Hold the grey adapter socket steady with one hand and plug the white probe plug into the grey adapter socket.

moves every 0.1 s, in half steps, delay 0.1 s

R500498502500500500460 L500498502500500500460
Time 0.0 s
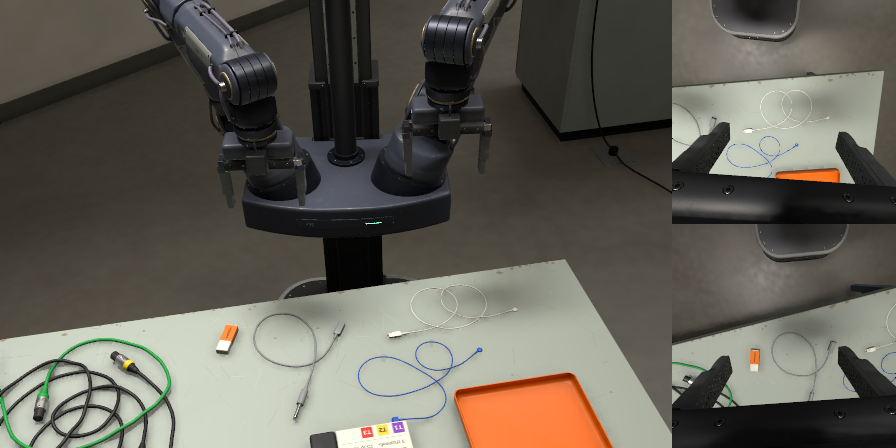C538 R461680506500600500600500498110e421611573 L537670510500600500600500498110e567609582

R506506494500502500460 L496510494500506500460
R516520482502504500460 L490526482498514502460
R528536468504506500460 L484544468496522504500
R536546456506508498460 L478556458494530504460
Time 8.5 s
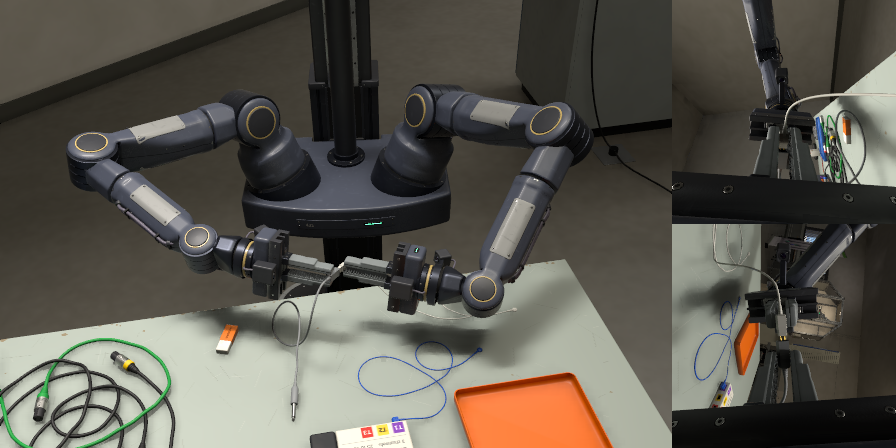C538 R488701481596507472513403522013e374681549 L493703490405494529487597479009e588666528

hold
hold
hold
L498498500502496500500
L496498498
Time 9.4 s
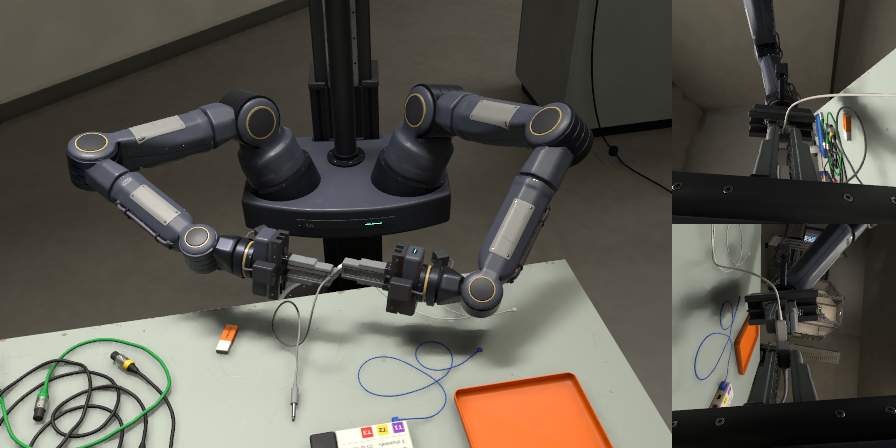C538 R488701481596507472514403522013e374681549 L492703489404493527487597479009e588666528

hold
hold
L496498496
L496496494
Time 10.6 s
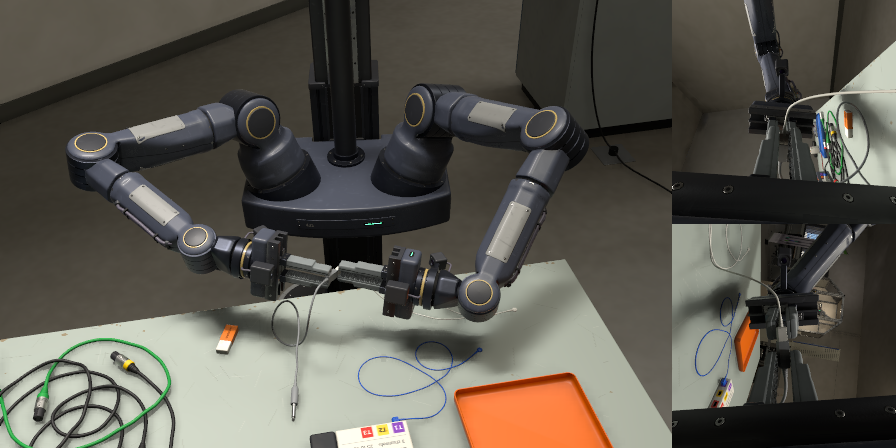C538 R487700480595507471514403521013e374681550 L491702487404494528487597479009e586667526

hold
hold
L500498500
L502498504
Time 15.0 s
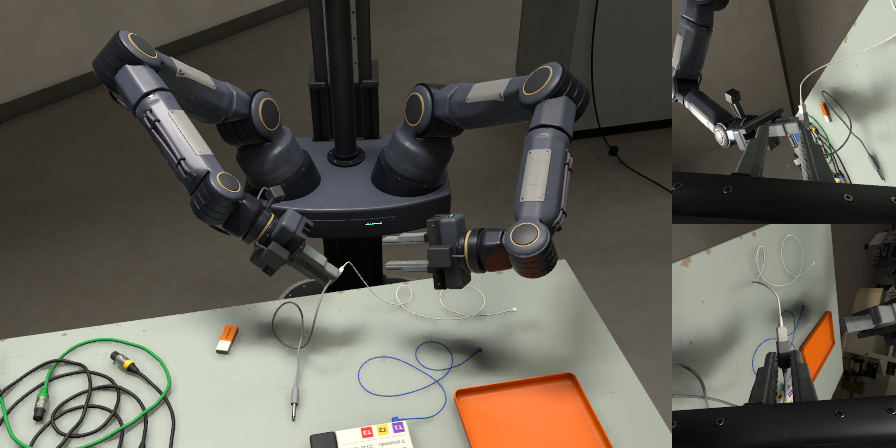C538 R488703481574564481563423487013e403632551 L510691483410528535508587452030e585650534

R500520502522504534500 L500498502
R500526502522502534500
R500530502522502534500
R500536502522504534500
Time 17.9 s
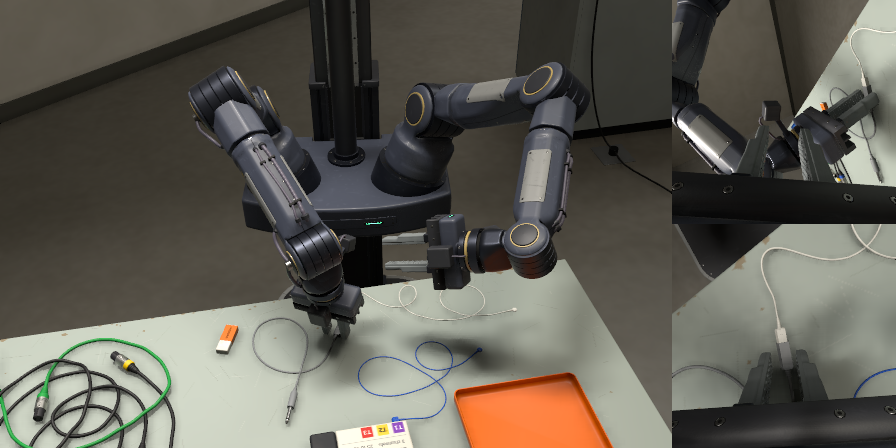C538 R488734481510597521592500460025e445641529 L510691483410527535508587452030e585650534

R498474496
R494448492
R490418486
R490402482
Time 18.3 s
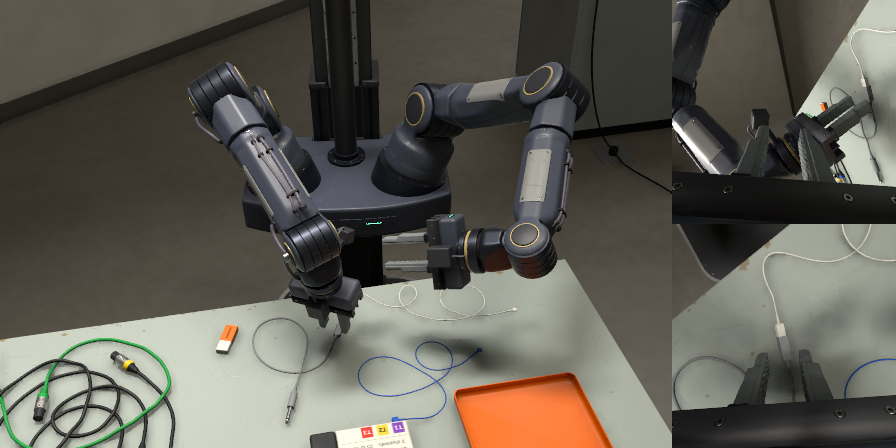C538 R488729480509597521592500460031e445640530 L510691483410527535508587452030e585650534

R492414484
R494438490
R496468496
hold
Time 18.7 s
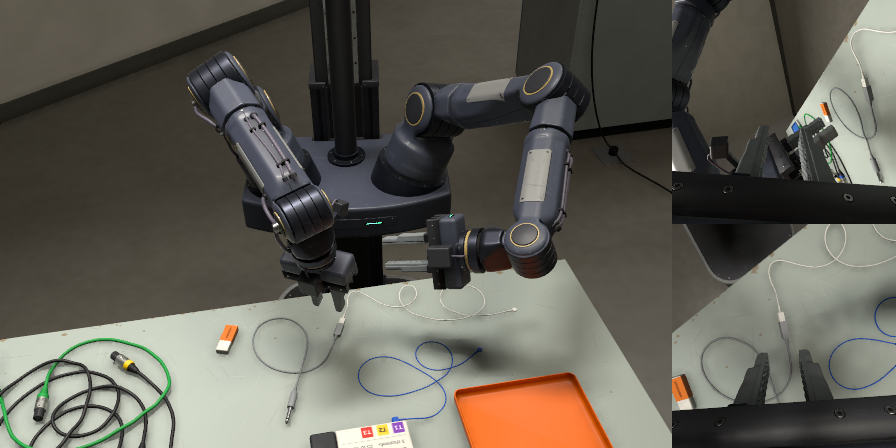C538 R486712477510597521592499460031e445636532 L510691483410527535508587452030e585650534

hold
R498500502
hold
hold
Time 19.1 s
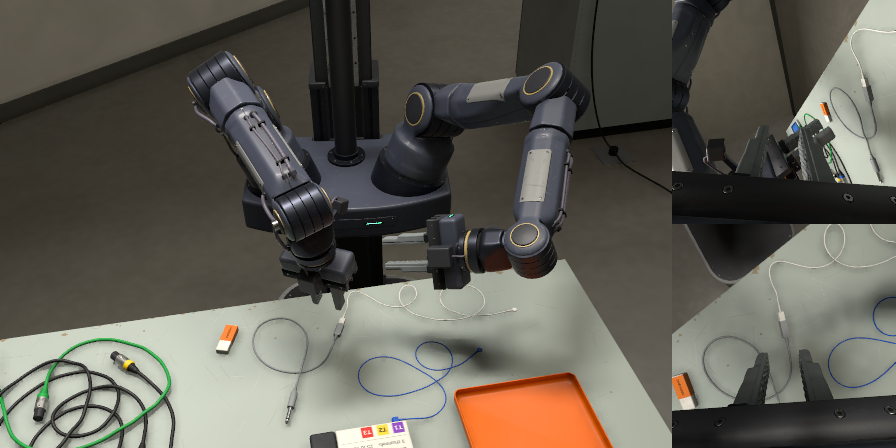C538 R486711477509597521592500460031e445636532 L510691483410527535508587452030e585650534

R498500502
hold
hold
hold
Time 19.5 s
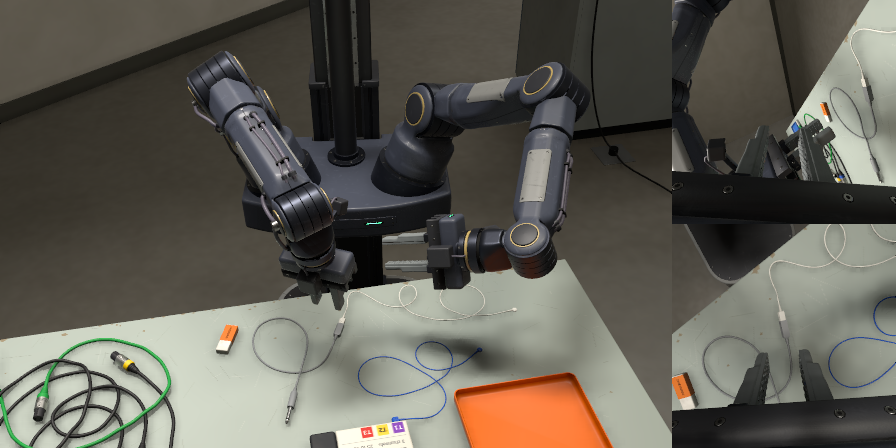C538 R486711477509597521592500460031e445636532 L510691483410527535508587452030e585650534

done
